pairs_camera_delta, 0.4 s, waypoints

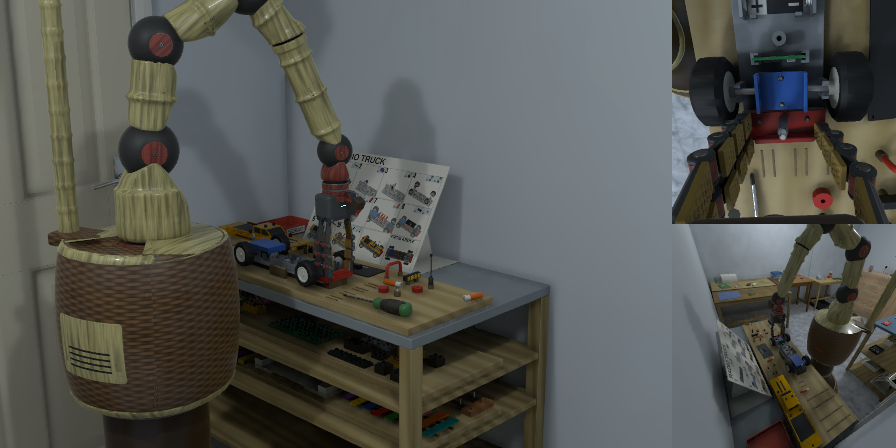R 3 100 2166, 2 97 23, 73 -17 66, 63. Camera 697, -1 -97 -25

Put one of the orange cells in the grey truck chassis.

position x=-3 y=-37 z=-8 rotation rx=-0.1 ry=-0.5 rz=+0.0 grip=+1
